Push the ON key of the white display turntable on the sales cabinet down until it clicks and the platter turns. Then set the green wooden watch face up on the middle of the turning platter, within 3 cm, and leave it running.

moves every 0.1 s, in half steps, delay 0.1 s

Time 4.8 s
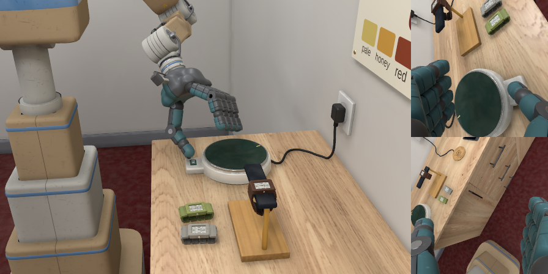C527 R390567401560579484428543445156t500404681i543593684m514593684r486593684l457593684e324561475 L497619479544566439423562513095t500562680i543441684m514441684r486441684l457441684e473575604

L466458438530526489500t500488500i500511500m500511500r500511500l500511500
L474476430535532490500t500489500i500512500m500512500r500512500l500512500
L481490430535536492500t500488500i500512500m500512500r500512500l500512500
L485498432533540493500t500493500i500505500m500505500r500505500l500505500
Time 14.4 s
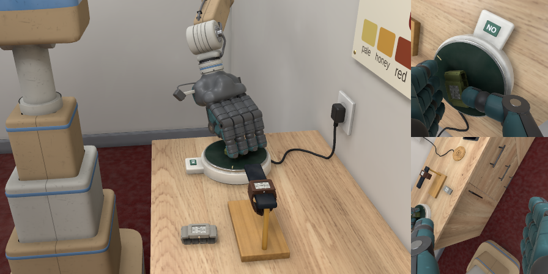C527 R390567401560579484428543445156t500404681i543593684m514593684r486593684l457593684e324561475 L510631491521592467451539578041t500486663i543420683m514420683r486420683l457420683e503548594

Li500496500m500496500r500496500l500496500
Li500497500m500497500r500497500l500497500
L497490505
L493476508
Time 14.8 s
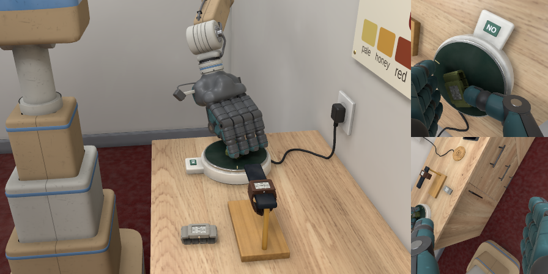C527 R390567401560579484428543445156t500404681i543593684m514593684r486593684l457593684e324561475 L510631491521592467450539578047t500488665i543416684m514416684r486416684l457416684e503548594

L491456506496500501500
L486436503488500501500
L480430502478502503500
L467440501469504509500
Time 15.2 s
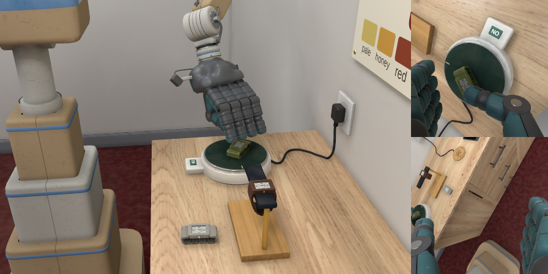C527 R390567401560579484428543445156t500404681i543593684m514593684r486593684l457593684e324561475 L509620492521590461450544575048t500488665i543415684m514415684r486415684l457415684e509533594

L451454500466506512500
L433462500464508514500
L420466499465508516500
L410472499467508515500
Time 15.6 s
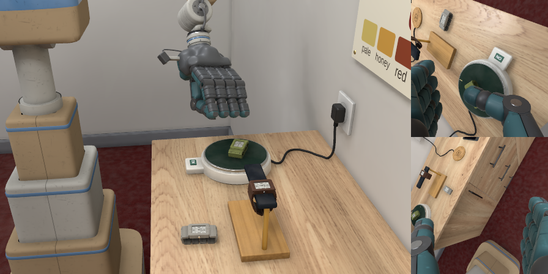C527 R390567400560579484428543445156t500404681i543593684m514593684r486593684l457593684e324561475 L498611490513578439449558563048t500488665i543415684m514415684r486415684l457415684e513507591

L409476495470506515500
L417480496476506511500
L429484493481504508500
L450490495489504506500
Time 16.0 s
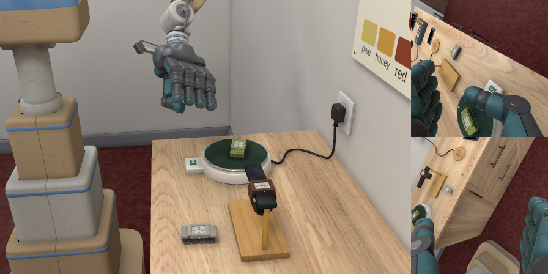C527 R390567401560579484428543445156t500404681i543593684m514593684r486593684l457593684e324561475 L479607489503565424446565553048t500488665i543415684m514415684r486415684l457415684e504525609

L471494496495502503500
L489496498
hold
L499498504500502502500
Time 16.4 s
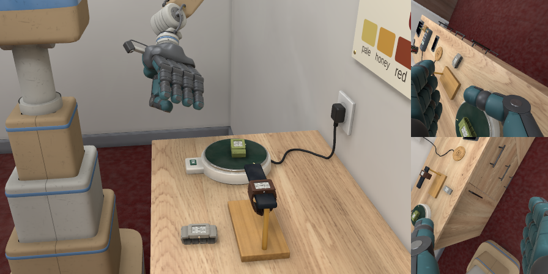C527 R390567400560579484428543445156t500404681i543593684m514593684r486593684l457593684e324561475 L473606487501562421445566551048t500488665i543415684m514415684r486415684l457415684e495538616

hold
hold
hold
hold
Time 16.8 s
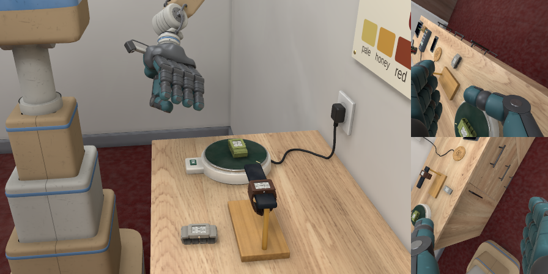C527 R390567401560579484428543445156t500404681i543593684m514593684r486593684l457593684e324561475 L473607488500562421445566552048t500488665i543415684m514415684r486415684l457415684e496537615

hold
hold
hold
hold
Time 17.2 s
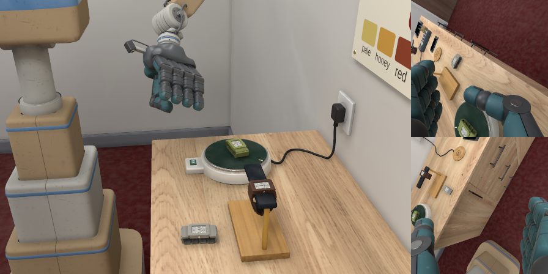C527 R390567401560579484428543445156t500404681i543593684m514593684r486593684l457593684e324561475 L473607488500562421445566552048t500488665i543415684m514415684r486415684l457415684e496537615

hold
hold
hold
hold
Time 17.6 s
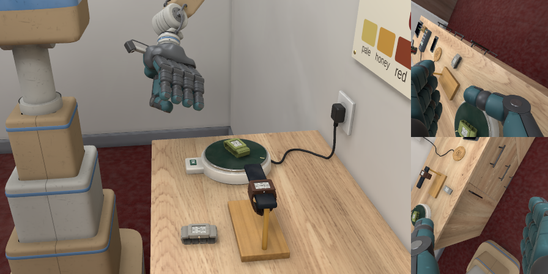C527 R390567401560579484428543445156t500404681i543593684m514593684r486593684l457593684e324561475 L473607488500562421445566552048t500488665i543415684m514415684r486415684l457415684e496537615

hold
hold
hold
hold
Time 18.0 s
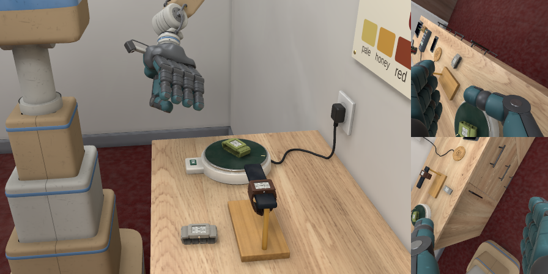C527 R390567401560579484428543445156t500404681i543593684m514593684r486593684l457593684e324561475 L473607488500562421445566552048t500488665i543415684m514415684r486415684l457415684e496537615

hold
hold
hold
hold
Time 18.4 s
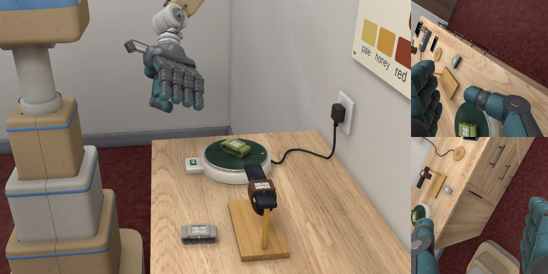C527 R390567401560579484428543445156t500404681i543593684m514593684r486593684l457593684e324561475 L473607488500562421445566552048t500488665i543415684m514415684r486415684l457415684e496537615

hold
hold
hold
hold
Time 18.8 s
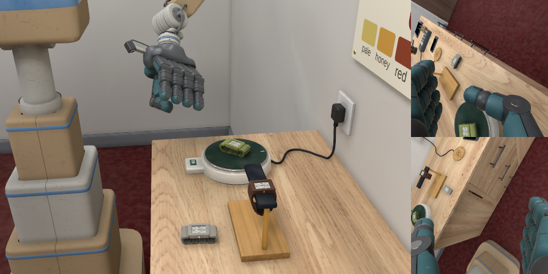C527 R390567401560579484428543445156t500404681i543593684m514593684r486593684l457593684e324561475 L473607488500562421445566552048t500488665i543415684m514415684r486415684l457415684e496537615

hold
hold
hold
hold
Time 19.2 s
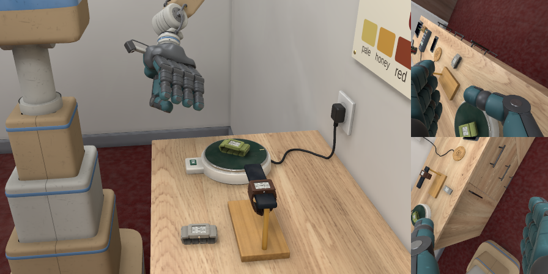C527 R390567401560579484428543445156t500404681i543593684m514593684r486593684l457593684e324561475 L473607488500562421445566552048t500488665i543415684m514415684r486415684l457415684e496537615

done
